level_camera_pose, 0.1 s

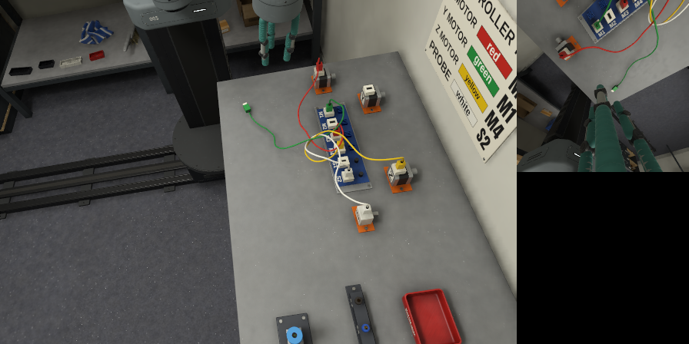R -25 588 663, -10 99 13, 24 15 -96, 45. Camera 774, -9 86 50, 99 11 0
R494647416490599513524515404045

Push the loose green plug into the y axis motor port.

R485648406484592536525539411045
